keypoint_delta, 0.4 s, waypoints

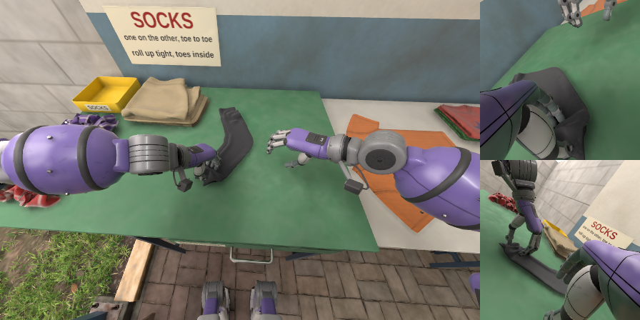R 114 375 272, -35 91 23, -76 -42 49, 51, tips 15 13 125, 21 80 126, 4 80 126, -12 81 122. L -98 440 261, 1 100 1, -59 1 -81, 30, tips 16 -28 123, 21 -72 125, 4 -74 125, -12 -71 121. Base. Head 0 55. Camera 1277, 0 82 57, 100 0 0

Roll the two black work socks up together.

R497501493504501498497497501t500499499i500500500m500500500r500501500 L503503505512499516485500479t501486497i500512498m500507500r500505500 B500500500
